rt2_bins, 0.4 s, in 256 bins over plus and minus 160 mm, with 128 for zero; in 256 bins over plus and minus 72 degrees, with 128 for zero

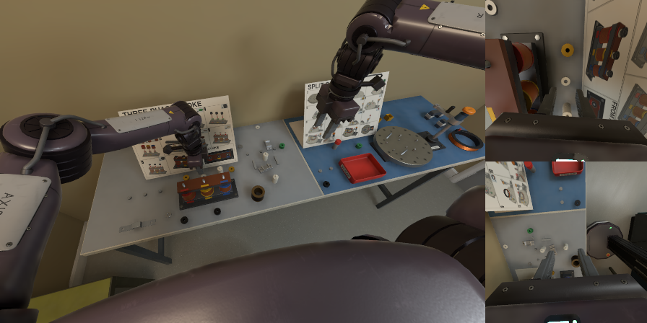R 454 -354 313, 0 0 -100, -100 0 0, 43. L 566 54 77, 0 0 -100, 99 -12 0, 36. Base. Camera 127 -19 710, 55 -14 -82, -24 -97 0

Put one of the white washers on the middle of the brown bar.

0 128 128 128 128 128 128 155 128 127 84 128 128 128 172 128 128 128
